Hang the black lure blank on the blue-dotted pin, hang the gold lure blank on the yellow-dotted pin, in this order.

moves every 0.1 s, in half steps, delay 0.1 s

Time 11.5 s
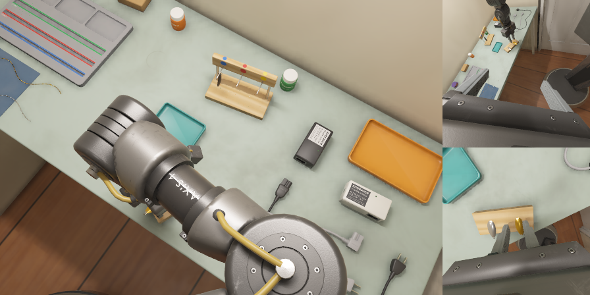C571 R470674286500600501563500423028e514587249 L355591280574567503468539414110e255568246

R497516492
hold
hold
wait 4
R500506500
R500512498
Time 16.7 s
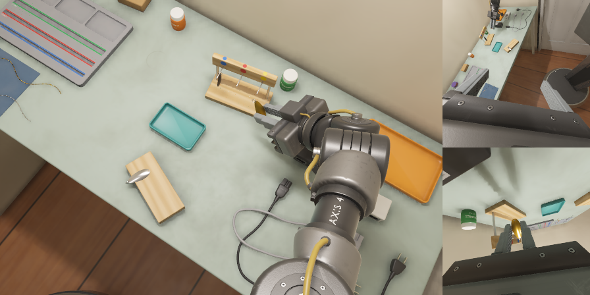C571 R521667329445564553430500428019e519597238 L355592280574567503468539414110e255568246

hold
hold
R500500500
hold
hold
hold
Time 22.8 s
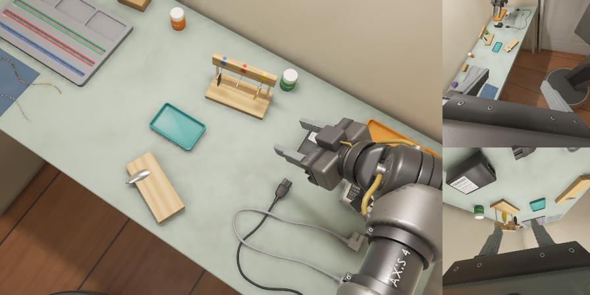C571 R532652310445565554430500429060e525592225 L355592280574567503468539414110e255568246

hold
hold
hold
hold
hold
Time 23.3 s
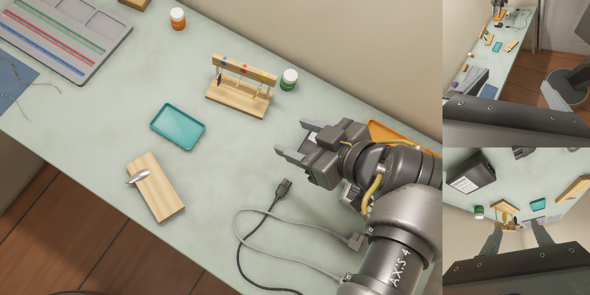C571 R532652310445565554430500429060e525592225 L355592280574567503468539414110e255568246

done
